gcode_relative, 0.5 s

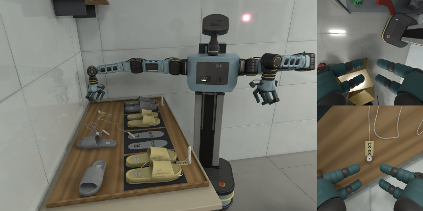R 175 -789 92, 1 1 -100, 96 -28 1, 35, tips 19 -25 110, 19 25 110, -19 25 110, -19 -25 110. L 398 244 201, -1 0 -100, -94 -34 0, 23, tips 19 19 109, 19 -19 109, -19 -19 109, -19 19 109. Base. Camera 1460 -74 599, -91 -19 -37, -19 98 -3

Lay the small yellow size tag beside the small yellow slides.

T1 G91 G1 X-0.2 Y0.0 Z-6.0 A0.0 B0.0 C0.0 S34.5
T2 G91 G1 X0.0 Y0.1 Z0.0 A0.0 B0.0 C0.0 S23.0
